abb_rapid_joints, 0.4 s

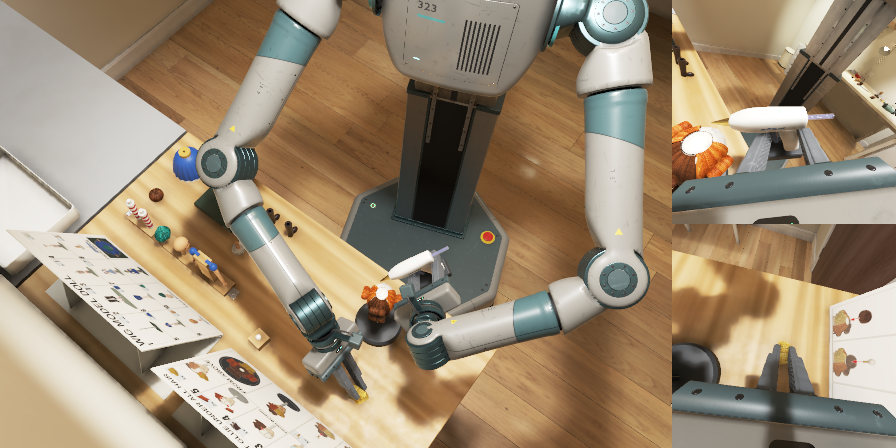R joints 50 23 -81 76 -120 44 -19, 659 -17 30, 25 45 -86, 94 -34 10, 15. L joints 59 22 -91 79 -60 94 -73, 385 50 163, -84 -21 -50, -49 67 56, 44. Torso joints 869. Base. Camera 978 92 1423, -44 -18 -88, -32 95 -3
T_ROB_R: MoveAbsJ [49.6,22.9,-80.8,75.7,-120.4,43.6,-19.1], vmax, fine, tool0;
T_ROB_R: g_MoveTo 14.9;
T_ROB_L: MoveAbsJ [58.5,21.6,-90.9,78.5,-60.3,93.5,-72.6], vmax, fine, tool0;
T_ROB_L: g_MoveTo 43.7;
Set_torso [868.9];
Set_base [0.0,0.0,0.0];

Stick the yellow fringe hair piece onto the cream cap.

T_ROB_R: MoveAbsJ [49.6,23.0,-80.8,75.7,-120.4,43.6,-19.2], vmax, fine, tool0;
T_ROB_R: g_MoveTo 10.9;
T_ROB_L: MoveAbsJ [59.0,21.6,-90.7,78.1,-60.0,94.1,-72.7], vmax, fine, tool0;
T_ROB_L: g_MoveTo 41.5;
